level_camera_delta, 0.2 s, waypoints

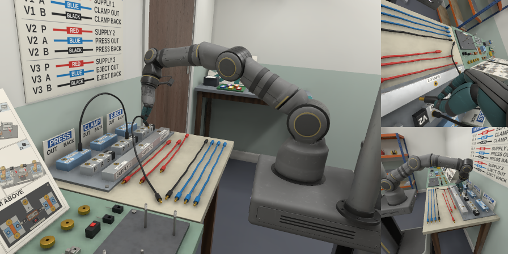R -143 291 945, -24 96 16, 9 19 -98, 0, tips 13 30 104, 14 46 106, 5 36 58. Base. Camera 402, 2 31 95, 100 -7 0

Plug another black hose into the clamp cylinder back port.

R435502503485525528501t500506498i501492497m500500500 B500500500
